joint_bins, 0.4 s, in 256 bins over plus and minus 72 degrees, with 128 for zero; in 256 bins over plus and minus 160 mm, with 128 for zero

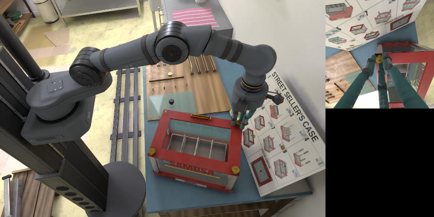R joints -17 30 65 47 -23 82 125, 700 -65 199, 0 1 -100, 32 -95 -1, 22. Torso joints 879. Base. Camera 441 -501 875, -3 63 -77, 99 -8 -10

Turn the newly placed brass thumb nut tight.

122 136 131 122 127 131 182 73 128 128 128 128
